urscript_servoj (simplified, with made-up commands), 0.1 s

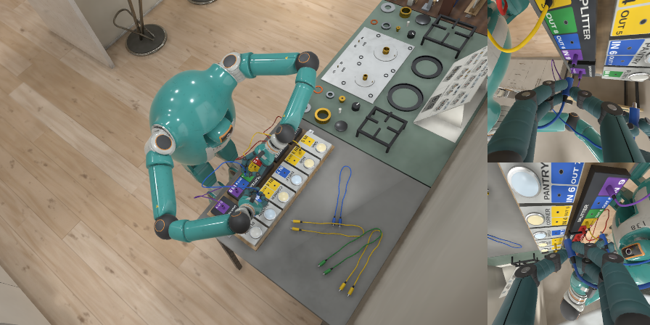R joints 76 62 -35 90 126 -91 -141, 466 -137 167, -29 70 -65, -96 -23 18, 2, tips 0 -9 144, 12 12 147, -12 9 146. L joints 117 53 -92 108 -32 42 38, 363 -84 145, -35 -69 -64, 94 -30 -18, 3, tips 0 9 145, 12 -9 146, -12 -12 146. Torso joints 442. Base. Camera 920 -509 1475, -39 30 -87, 77 62 -13
right: servoj([1.3196, 1.0834, -0.6076, 1.5686, 2.2002, -1.5903, -2.4615])
right: rq_move(251)
right: set_thumb([0.000, -0.009, 0.144])
right: set_index([0.012, 0.012, 0.147])
right: set_middle([-0.012, 0.009, 0.146])
left: servoj([2.0338, 0.9167, -1.6044, 1.8827, -0.5522, 0.7409, 0.6602])
left: rq_move(249)
left: set_thumb([0.000, 0.009, 0.145])
left: set_index([0.012, -0.009, 0.146])
left: set_middle([-0.012, -0.012, 0.146])
set_torso([0.442])
set_base([0.000, 0.000, 0.0000])

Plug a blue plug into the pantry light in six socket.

right: servoj([1.2717, 1.0726, -0.6380, 1.5806, 2.1811, -1.5707, -2.4909])
right: rq_move(255)
right: set_thumb([0.000, 0.006, 0.137])
right: set_index([0.012, -0.002, 0.141])
right: set_middle([-0.012, -0.002, 0.141])
left: servoj([2.0073, 0.8837, -1.6202, 1.9049, -0.5756, 0.6978, 0.6480])
left: rq_move(255)
left: set_thumb([0.000, -0.006, 0.137])
left: set_index([0.012, 0.002, 0.141])
left: set_middle([-0.012, 0.001, 0.141])
set_torso([0.441])
set_base([0.000, 0.000, 0.0004])
